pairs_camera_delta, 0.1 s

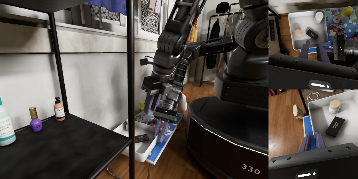R 106 223 592, -40 82 -41, -84 -15 52, 16. L 63 78 530, -19 83 52, 78 -20 59, 24. Camera 553, 0 -96 -28

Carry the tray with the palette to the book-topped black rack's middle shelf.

R: position x=+5 y=-11 z=+9 rotation rx=-7.1 ry=-1.2 rz=+4.2 | L: position x=-11 y=+21 z=+24 rotation rx=+0.4 ry=-2.8 rz=+0.6 grip=-2
